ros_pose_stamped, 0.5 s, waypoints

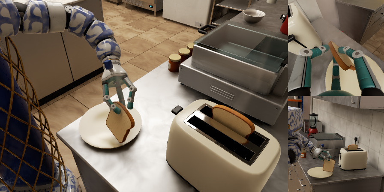R 145 628 137, 84 21 -50, -15 -79 -59, 23, tips 0 -29 147, 13 8 147, -13 7 147. Camera 642 668 606, -76 4 -65, 6 100 0
pose: {position: {x: 0.1449, y: 0.6283, z: 0.1373}, orientation: {x: -0.838, y: 0.216, z: -0.441, w: 0.237}}
gripper: {position: 0.0228}
thumb: {thumb_x: 0.0000, thumb_y: -0.0287, thumb_z: 0.1466}
index: {index_x: 0.0126, index_y: 0.0076, index_z: 0.1473}
middle: {middle_x: -0.0130, middle_y: 0.0071, middle_z: 0.1470}

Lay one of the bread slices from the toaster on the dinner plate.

pose: {position: {x: 0.1079, y: 0.6676, z: 0.0546}, orientation: {x: -0.883, y: -0.075, z: -0.444, w: 0.134}}
gripper: {position: 0.0216}
thumb: {thumb_x: 0.0000, thumb_y: -0.0283, thumb_z: 0.1466}
index: {index_x: 0.0119, index_y: 0.0064, index_z: 0.1462}
middle: {middle_x: -0.0120, middle_y: 0.0069, middle_z: 0.1467}
